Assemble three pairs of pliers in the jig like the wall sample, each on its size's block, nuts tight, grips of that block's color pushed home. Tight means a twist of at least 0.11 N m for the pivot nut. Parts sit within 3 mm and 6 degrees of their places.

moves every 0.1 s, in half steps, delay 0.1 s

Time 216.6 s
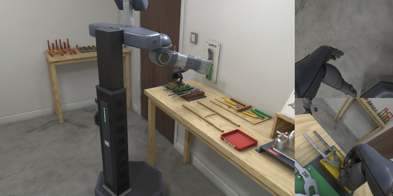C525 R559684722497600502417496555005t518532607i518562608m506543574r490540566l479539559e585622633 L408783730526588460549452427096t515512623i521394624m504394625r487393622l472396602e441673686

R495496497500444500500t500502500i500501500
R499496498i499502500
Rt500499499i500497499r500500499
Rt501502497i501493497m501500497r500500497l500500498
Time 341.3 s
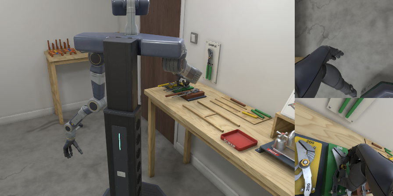C525 R570683700504600501596496529009t517530607i518565608m506543573r490540564l478540558e578636621 L377783625543588478579452461096t515512623i521394624m504394625r487393622l472396602e427673603

R500498500500390500500m500500501r500500502e578508417
R499498502502390501500l501500501
R500498500501392502500e561490427
R500498500501402502500
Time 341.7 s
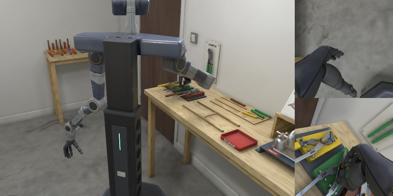C525 R570684700502600503544497590009t517530607i518565608m506543574r490540566l479539559e593636604 L377783625543588478579452461096t515512623i521394624m504394625r487393622l472396602e427673603

R501498502502412501500
R501498502500420500500e527468484
R501496502499424502500
R501496502499426502500e508474510
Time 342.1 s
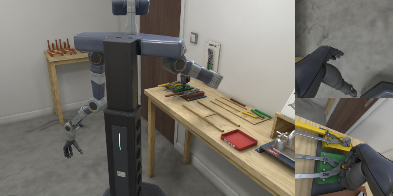C525 R570684700500600503483497598009t517530607i518565608m506543574r490540566l479540559e599630599 L377783625543588478579452461096t515512623i521394624m504394625r487393622l472396602e427673603

R501496502501428502500
R499496502502424501500
R498498501502422501500
R496498501500422500500t500505500i500495500
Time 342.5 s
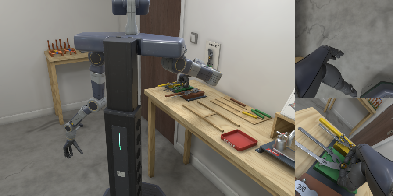C525 R570684701498600502433497574009t517530607i518565608m506543574r490540566l479540559e595629606 L377783625543588478579452461096t515512623i521394624m504394625r487393622l472396602e426672603

R496498499500424500500
R496498499500426500500i501495500
R497498497502440501500t500497500i501494500
R497496497502468501500t500498499i500498499
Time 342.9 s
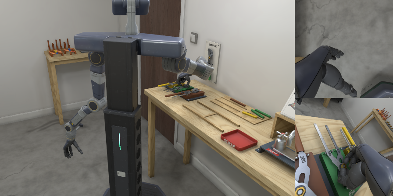C525 R569683701496600501405496531004t518532607i518559608m506543574r490540566l479540559e585624621 L377783625542588478579452461096t515512623i521394624m504394625r487393622l472396602e426672603

Rt500502498i500497498m500500499r500500499l500500499
Rt501507496i501496496m500500497r500500497l500500497
R503500497t501508496i501494496
Rt501507497i502493497m500500497r500500497
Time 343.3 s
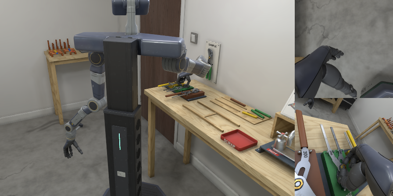C525 R569683701496600501404496527003t518533606i519558607m506543572r490540563l479540557e584623623 L377783625543588478579452461096t515512623i521394624m504394625r487393622l472396602e426672603

Ri501492497m500500497r500500497l501501498
Rm500500497l501501498
Rt500507497m500500497r500500497l501501498
Rm500500497r500501497l500500498
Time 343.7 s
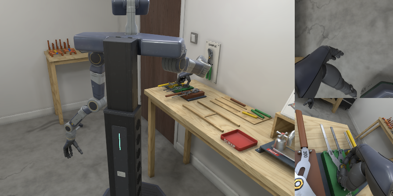C525 R569683701496600501404496527003t518533606i518558608m506543568r490540560l479541555e584623623 L377783625543588478579452461096t515512623i521394624m504394625r487393622l472396602e426672603

R501500498500510500500e513498491
R502502499500536500500m500500497r500501497l500500498
R503502497500560500500
R503500497500572500500
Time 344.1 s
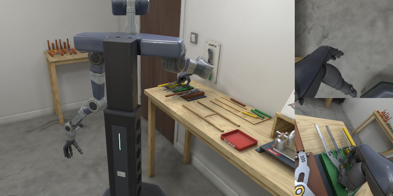C525 R569683701497600502413496550003t518533606i518558608m506543565r490541557l479541552e591626614 L377783625543588478579452461096t515512623i521394624m504394625r487393622l472396602e427673603

R503502497500578500500m500501498r500501499l500501499e541518430
R503502497500580500500
R502502494500578500500e524506455
R501502496500576500500m500501499r499501499e505528464
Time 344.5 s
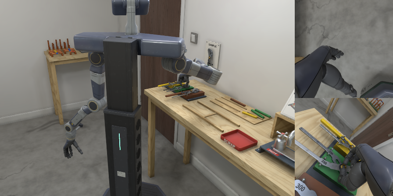C525 R570683701499600503455497589003t518533606i518558608m506544563r490542556l478542551e598628602 L377783625543588478579452461096t515512623i521394624m504394625r487393622l472396602e427673603

R499502496500574500500e483552477
R501502496500578500500e470558488
R501502496501582498500
R501502496501586498500
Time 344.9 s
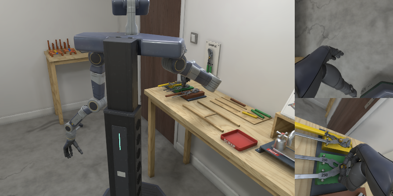C525 R570683701500600504511496599003t517533606i518558608m506545562r490543556l478542551e594639599 L377783625543588478579452461096t515512623i521394624m504394625r487393622l472396602e427673603

R501502496500594500500
R502502494498604499500e448512563
R499502496499610498500
R499502496499612498500
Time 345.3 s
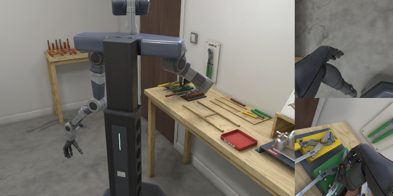C525 R570683700502600503575496566003t517533606i518558608m506545562r490543556l478542551e583642610 L377783625542588478579452461096t515512623i521394624m504394625r487393622l472396602e427673603

R499502496498612499500e425474590
R499502496498610499500
R499502496498600499500e419458578
R499502496498588499500
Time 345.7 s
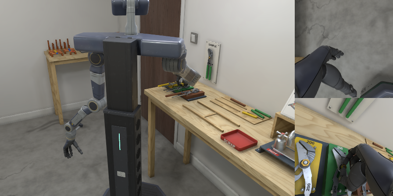C525 R570683700504600501600496492003t517533606i518558608m506545562r490543556l478542551e567636628 L377783625543588478579452461096t515512623i521394624m504394625r487393622l472396602e427673603

R497500495498574499500t501504498i501495497
R497500495498542501500t500501499i500499499
Rt500499500i500501500
Rt500497500i500502500
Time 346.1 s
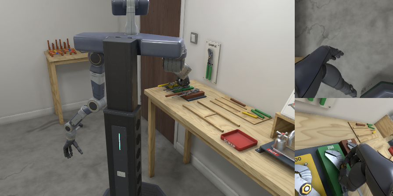C525 R570684700503600499591496459004t517533606i518559608m506545562r490543556l478542551e558630635 L377783625543588478579452461096t515512623i521394624m504394625r487393622l472396602e427673603

Rt500496500i500503500
Rt500496500i500504500
Rt500498500i499504500m500499502r500499502l500499501
Rm500498507r500499504
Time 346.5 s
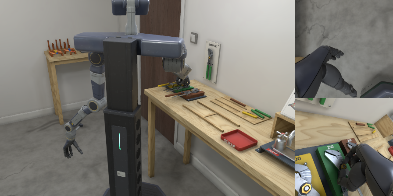C525 R569684700503600498591496460010t517529606i518563608m506545563r490542556l478541551e558630635 L377783625543588478579452461096t515512623i521394624m504394625r487393622l472396602e427673603

R503498497500490500500m500498508l501498505
R502498499500460500500m500499507r500499506l501499503
R503500497500432500500m500500505l500499503
R503500497500414500500m500501504r500499505l500500502e578536440
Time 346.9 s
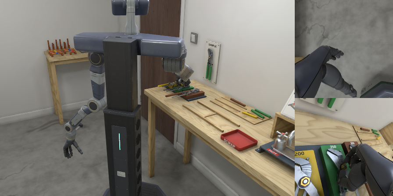C525 R570684700504600499600496494010t517529606i517565608m506543572r490541563l478540556e565635629 L377783625543588478579452461096t515512623i521394624m504394625r487393622l472396602e427673603

R503498497500402500500m500500502r500500502
R502500499500394500500m500500502r500500502l501500502
R500500500502392501500m500500501e578518415
R500498500501390502500r500500501l500500502
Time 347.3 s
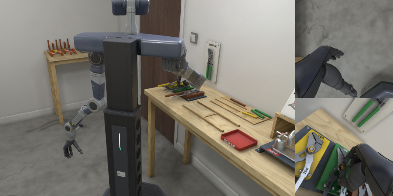C525 R570684700504600502581496559010t517529606i517565608m506543574r490540565l479539558e582641613 L377783625543588478579452461096t515512623i521394624m504394625r487393622l472396602e427673603

R500498500499390502500l500500502e564496424
R500496500500396500500
R499496502502406501500
R501498502501414502500e533470478
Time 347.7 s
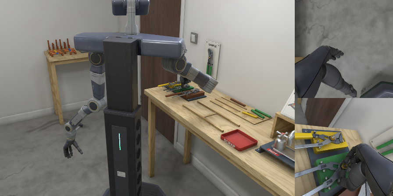C525 R570684700502600503516497599010t517529606i517565608m506543574r490540566l478539560e593639599 L377783625543588478579452461096t515512623i521394624m504394625r487393622l472396602e427673603

R501498502499420502500
R503496503499424502500
R501496502501424502500
R499496502502420501500
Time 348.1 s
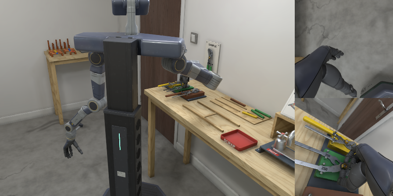C525 R570684701499600503459497591010t517529606i517565608m506543574r490540566l478539560e596633600 L377783625543588478579452461096t515512623i521394624m504394625r487393622l472396602e427673603

R498498499502416501500
R496498499500418500500t501505500i501495500
R496498499500422500500
R496498499500426500500i501495500
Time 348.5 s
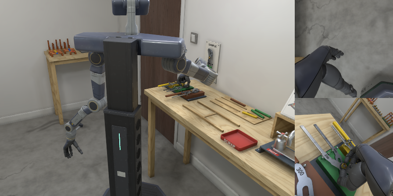C525 R570684701497600501415497552005t518532606i518561608m506543574r490540566l478539560e590629614 L377783625542588478579452461096t515512623i521394624m504394625r487393622l472396602e427673603

R496498499502440501500t500502500i501495500
R499496498502468501500t500497500i500499500
Rt500500499i500498498m500500499l501500499
Rt500504497i500496497m500500497r500500497l501500497
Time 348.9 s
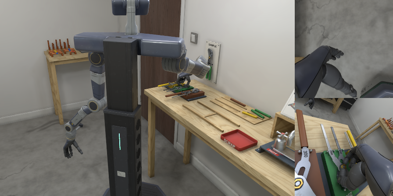C525 R569683701496600501404496526005t518531606i519559607m506543574r490540566l479539559e583624623 L377783625543588478579452461096t515512623i521394624m504394625r487393622l472396602e427673603

Rt500507497i501493496
R501500498i501494497m500500497r500500497
Rt500507498i501492497m500500497r500500497l501500498
Rt500507497m500500497l501500498
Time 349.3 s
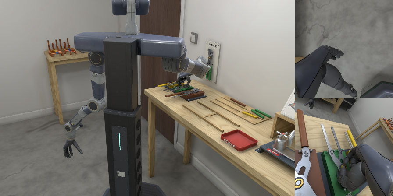C525 R569683701496600501404496526003t518533606i518558607m506543570r490540562l479539556e583624623 L377783625543588478579452461096t515512623i521394624m504394625r487393622l472396602e427673603

R501500498500502500500m500500497r500500497l500500498
R502502499500524500500m500500497r500500497l500500498e524510473
R503502497500552500500
R503502497500566500500m500500497r500501497l500501498
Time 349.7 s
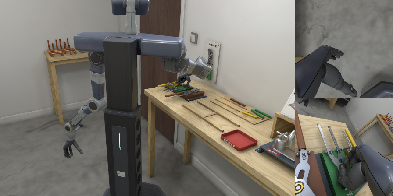C525 R569683701497600502410497544003t518533606i518558608m506543567r490540559l479540554e588627617 L377783625543588478579452461096t515512623i521394624m504394625r487393622l472396602e426672603

R503502497500574500500
R503502497500582500500e537524431
R503502497500584500500m500501498r500501499l500501499
R501502496500582500500e506532454
